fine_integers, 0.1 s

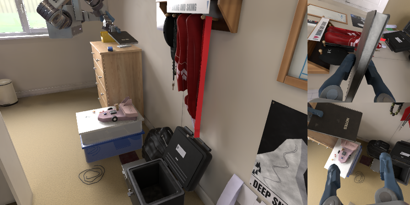R 351 -292 1290, 38 55 -74, 82 -57 0, 72. L 383 6 1173, 52 -83 -22, -11 18 -98, 12. Base. Camera 546 -1596 1349, 6 90 -43, 100 -7 -1
35058,-29198,128998,-23570,-12260,-9044,7200,38339,560,117345,-6082,21266,-17067,1204,0,0,0

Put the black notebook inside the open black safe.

35125,-29234,129039,-23566,-12263,-9048,7200,38422,506,117450,-6057,21191,-17140,24,1538,-2615,-49
